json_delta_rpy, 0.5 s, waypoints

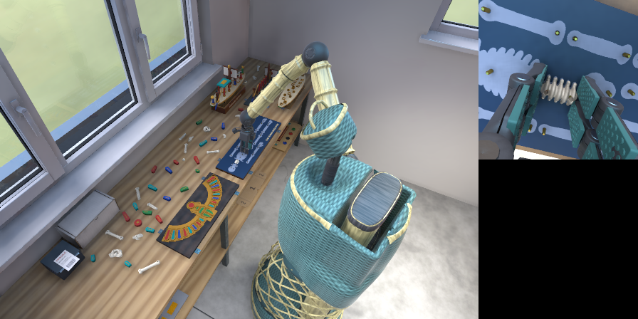R 643 -252 27, 0 0 -100, 22 -98 0, 36. Base. Camera -178 785 1348, 44 -52 -73, -76 -65 1

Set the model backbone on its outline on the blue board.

{"arm": {"position": {"x": 0.1, "y": -0.3, "z": -0.1}, "grip": 0.41}, "base": {"forward": 0.1, "left": 0.0, "turn_left": 0.0}}
